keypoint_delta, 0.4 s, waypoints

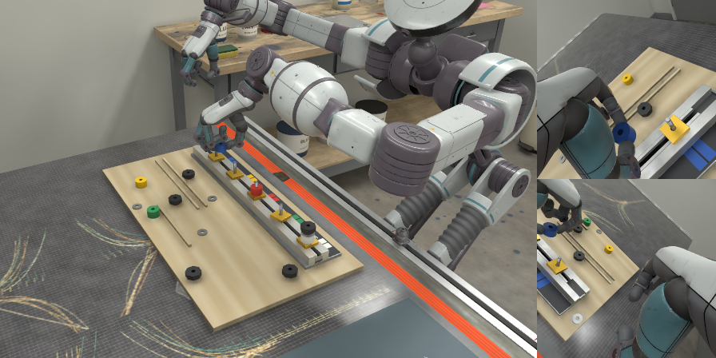R -188 621 1563, -1 100 0, -65 -1 -76, 24, tips 24 27 133, 25 89 135, 9 54 93. L -117 707 1315, -2 100 -1, 96 2 27, 11, tips 24 -35 133, 26 -78 135, 9 -55 79. Base. Camera 806, 0 52 86, 100 -1 0

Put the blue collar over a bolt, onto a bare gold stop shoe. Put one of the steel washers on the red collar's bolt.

R492506520502500504498500496t500500500i500501500m500500500 L484508560485500497507500503t500497499i501505498m500500500
